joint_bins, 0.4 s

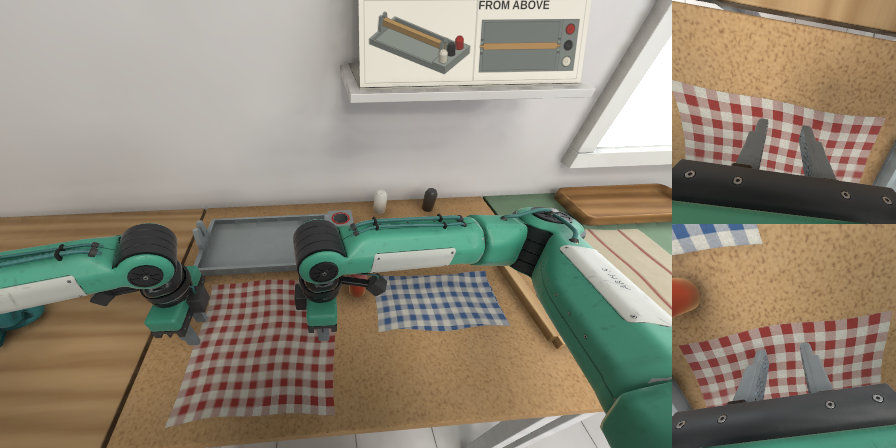R joints 75 21 -85 119 77 -96 9, 416 -3 52, 0 0 -100, -100 3 0, 36. L joints 85 59 -96 131 81 -84 -19, 425 239 53, 0 0 -100, 100 -3 0, 36. Torso joints 543. Base. Head -5 42. Camera 138 -5 561, 74 -6 -67, -8 -100 0

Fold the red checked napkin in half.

119 129 119 124 115 136 124 83 115 125 122 124 112 137 130 83 128 128 128 128 128 128
